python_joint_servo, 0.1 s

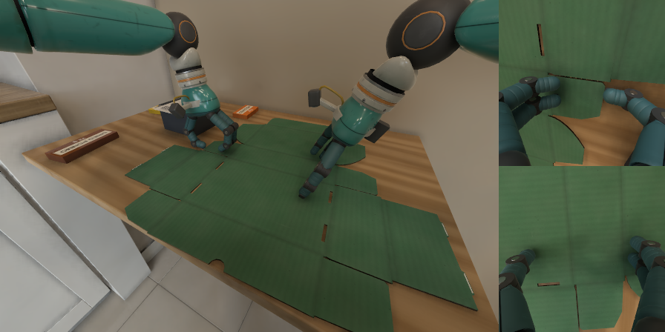R joints 74 41 -68 87 78 -63 73, 520 -43 20, 12 34 -93, 97 -25 3, 121, tips 0 -70 145, 12 67 147, -12 68 146. L joints 72 40 -58 59 84 -80 -74, 575 187 6, -5 -21 -98, 22 95 -21, 48, tips 0 33 129, 12 -32 131, -12 -32 131. Torso joints 472. Base. Head 12 35. Camera 193 18 240, 80 17 -57, 21 -98 0
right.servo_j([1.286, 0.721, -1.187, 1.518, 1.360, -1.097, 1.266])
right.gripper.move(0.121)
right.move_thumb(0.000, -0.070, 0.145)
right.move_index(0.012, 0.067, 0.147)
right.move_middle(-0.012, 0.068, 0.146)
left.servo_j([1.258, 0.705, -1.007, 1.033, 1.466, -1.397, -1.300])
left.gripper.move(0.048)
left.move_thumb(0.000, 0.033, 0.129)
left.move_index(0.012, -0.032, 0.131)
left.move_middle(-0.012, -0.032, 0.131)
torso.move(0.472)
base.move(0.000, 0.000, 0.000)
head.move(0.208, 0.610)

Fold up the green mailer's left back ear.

right.servo_j([1.278, 0.717, -1.202, 1.525, 1.321, -1.079, 1.284])
right.gripper.move(0.106)
right.move_thumb(0.000, -0.065, 0.147)
right.move_index(0.012, 0.068, 0.146)
right.move_middle(-0.012, 0.067, 0.147)
left.servo_j([1.269, 0.702, -1.015, 1.038, 1.479, -1.396, -1.287])
left.move_thumb(0.000, 0.034, 0.130)
torso.move(0.471)
